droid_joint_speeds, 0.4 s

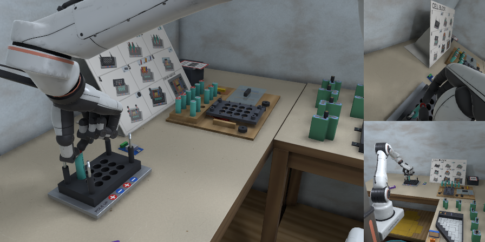R joints -21 26 88 -62 78 89, 695 112 91, 10 6 -99, 34 -94 -2, 2, tips 24 50 155, 25 83 157, 9 64 89, -14 61 80, -31 60 72. Torso joints 396. Base. Camera 173 497 469, 51 -74 -44, -83 -56 0

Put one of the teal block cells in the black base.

[0.00, 0.02, 0.03, 0.00, -0.05, 0.05, 1.00, 0.000, 0.000, 0.000, 0.000, 0.000, 0.000, 0.000, 0.000, 0.000, 0.000, 0.000, 0.000, 0.000, 0.000, 0.000, 0.000, 0.000, 0.000, 0.000]
